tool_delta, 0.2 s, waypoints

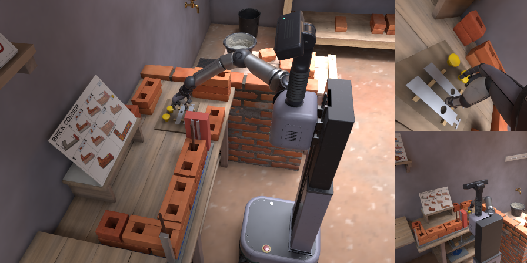R -180 1268 1395, 13 99 4, -97 11 23, 36, tips 13 6 105, 13 73 105, 6 36 62, -8 34 56. Base. Camera 1344, -5 72 69, 100 7 0

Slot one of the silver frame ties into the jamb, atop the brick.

R499482507494481503487t500508500i500493500m500500500r500500499 B500500500
